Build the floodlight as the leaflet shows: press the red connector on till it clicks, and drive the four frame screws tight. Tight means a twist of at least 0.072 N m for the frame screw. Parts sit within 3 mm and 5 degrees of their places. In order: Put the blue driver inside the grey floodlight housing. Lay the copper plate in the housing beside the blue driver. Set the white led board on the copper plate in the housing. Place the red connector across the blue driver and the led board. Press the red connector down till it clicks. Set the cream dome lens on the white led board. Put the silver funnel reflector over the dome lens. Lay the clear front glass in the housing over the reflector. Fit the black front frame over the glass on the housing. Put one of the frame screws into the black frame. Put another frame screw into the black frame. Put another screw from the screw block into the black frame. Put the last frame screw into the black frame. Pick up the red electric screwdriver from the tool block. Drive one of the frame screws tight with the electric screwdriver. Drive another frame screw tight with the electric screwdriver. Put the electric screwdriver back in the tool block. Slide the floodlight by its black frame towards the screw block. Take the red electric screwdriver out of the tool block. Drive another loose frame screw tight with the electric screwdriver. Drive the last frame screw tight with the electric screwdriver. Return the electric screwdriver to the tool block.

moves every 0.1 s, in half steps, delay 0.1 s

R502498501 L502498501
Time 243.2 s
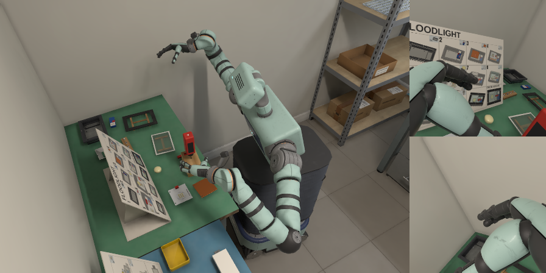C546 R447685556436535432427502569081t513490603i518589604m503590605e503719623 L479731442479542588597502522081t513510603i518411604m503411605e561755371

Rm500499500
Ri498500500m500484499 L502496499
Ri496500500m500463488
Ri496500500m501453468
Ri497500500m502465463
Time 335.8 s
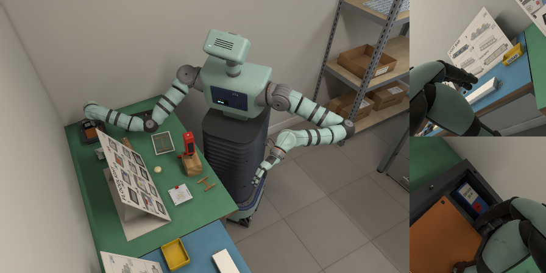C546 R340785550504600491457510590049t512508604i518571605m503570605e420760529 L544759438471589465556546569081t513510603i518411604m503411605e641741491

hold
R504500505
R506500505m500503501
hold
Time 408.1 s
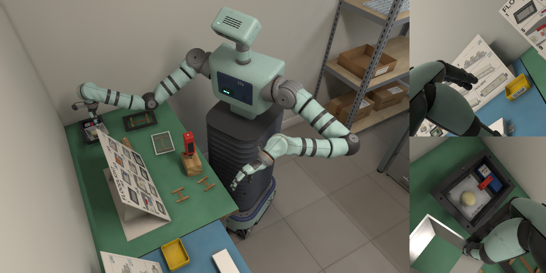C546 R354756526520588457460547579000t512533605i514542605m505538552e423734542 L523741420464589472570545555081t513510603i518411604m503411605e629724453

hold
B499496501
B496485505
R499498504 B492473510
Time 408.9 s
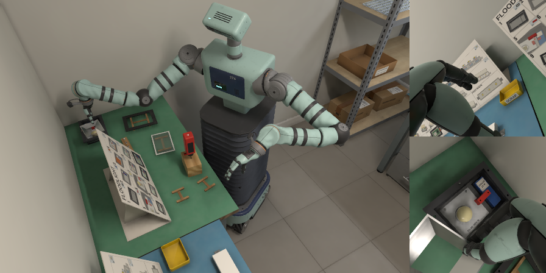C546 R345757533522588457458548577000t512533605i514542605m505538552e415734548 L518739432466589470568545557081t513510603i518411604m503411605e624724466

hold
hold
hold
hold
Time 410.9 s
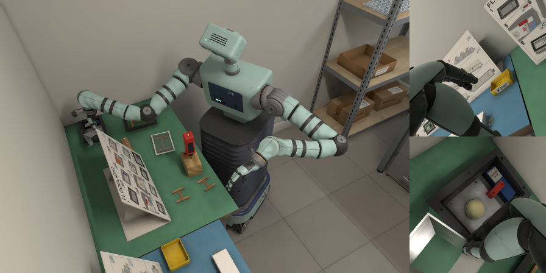C546 R347769530521588458457547577000t513534605i515543605m505538552e421739527 L520754430465589471568545557081t513510603i518411604m503411605e625737464

hold
R495500512498502499500
R487500535494508493500
R476502559490512486500
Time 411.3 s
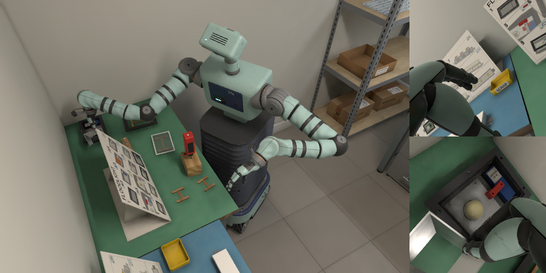C546 R347770532522587457459548577000t513533605i514543605m505538552e420739527 L520755430465589471568545557081t513510603i518411604m503411605e624737464

R467504579486516481500
R464512584486518481500
R468524576487518483500
R477530555490512488500
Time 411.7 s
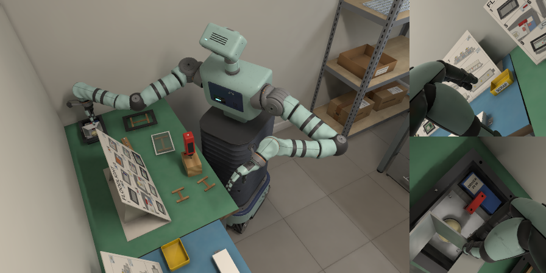C546 R339773548527579445477561576000t513533605i514543605m505538552e408732539 L520754430465589471568545557081t513510603i518411604m503411605e625737464

R490534528496506495500
R500526508
R502510501
hold
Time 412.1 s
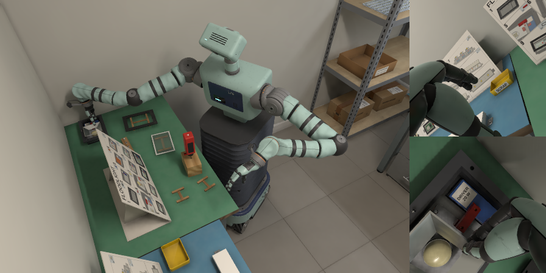C546 R337779553528576442483564575000t513534605i514543605m505538552e403733549 L520755430465589471568545557081t513510603i518411604m503411605e624737464

hold
hold
R502502501497498503500
R505506503493496506500
R504508501495496504500
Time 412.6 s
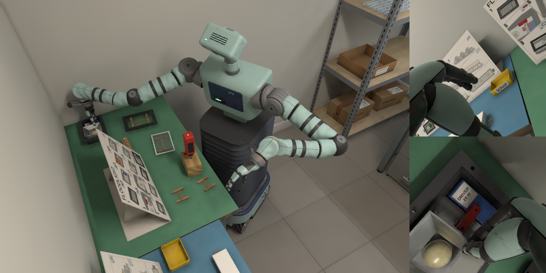C546 R337780553528576441481564574000t513534605i514543605m505538552e403734549 L520755430465589471568545557081t513510603i518411604m503411605e624737464

R502510501
R502510501
R502508501
R501508502
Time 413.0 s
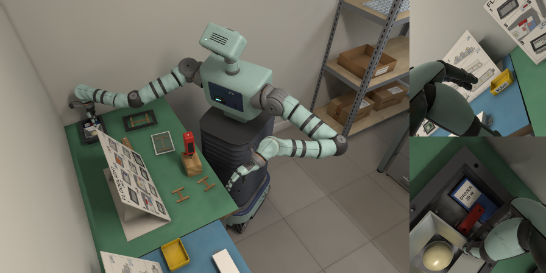C546 R337782553528575440479566572000t513534605i514543605m505538552e404736549 L520755430465589471568545557081t513510603i518411604m503411605e624737464

R501508502
R502504501
Rt501508497i500497499
Rt500503499i500499500
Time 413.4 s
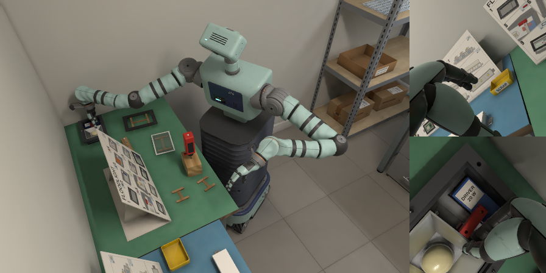C546 R337785553528575440479566572000t513534605i514543605m505538552e404737550 L520755430465589471568545557081t513510603i518411604m503411605e624737464

Rt500499500i500501500
Ri500502500
Rt501499500i500502501
Rt501498500i500504501
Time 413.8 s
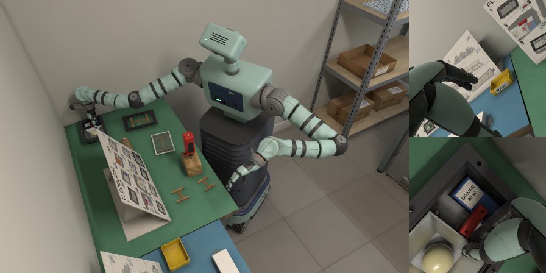C546 R337785553528575440479566572000t513531605i514543605m505538552e404737550 L520755430465589471568545557081t513510603i518411604m503411605e624737464

Rt501495499i499509500m500499502
Rt500494500i499508500m500499505
Rt500497500m500498504
Rt499500500m500500504
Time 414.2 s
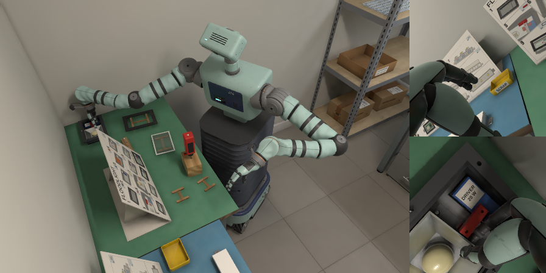C546 R337785553528575440479566572003t513527605i514549605m505537555e404737550 L520755430465589471568545557081t513510603i518411604m503411605e624737464

Ri499503500m500501504
R501496502i499503500m500501503
R501494502m500500502
R503494503i499503500m500500502
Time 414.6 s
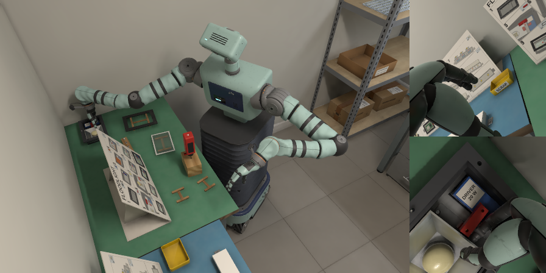C546 R337784553528575440479566573004t513527605i513551605m505537560e404737549 L520755430465589471568545557081t513510603i518411604m503411605e624737464

R501492504i499503500
R500490506
R497486511m500499501
R495482512i500500501
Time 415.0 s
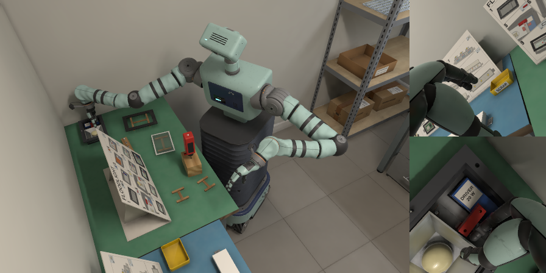C546 R337783554528575440479566573006t513527605i513553605m505537561e404736550 L520755430465589471568545557081t513510603i518411604m503411605e624737464

R497480511i500499500
R498476509i500498500
R500470506
R502466506
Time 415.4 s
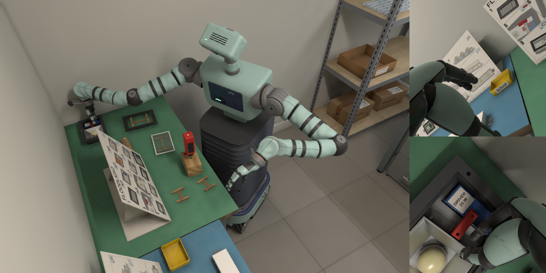C546 R336778556528575440479566572005t513527605i513552605m505536562e402733551 L520755430465589471568545557081t513510603i518411604m503411605e624737464

R501466504
R501478502
hold
hold
